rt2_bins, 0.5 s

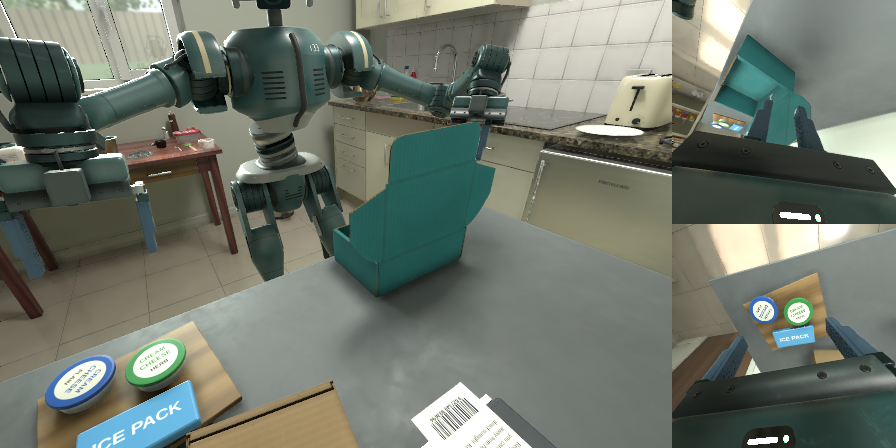R 479 -467 998, 8 -9 -99, 0 100 -9, 110. L 500 233 1008, 24 -44 -86, 88 47 0, 32. Base. Camera 925 -370 1203, -76 45 -47, 52 85 -4

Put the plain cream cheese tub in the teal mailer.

0 128 128 128 128 128 128 0 174 119 147 127 132 55 181 128 128 128
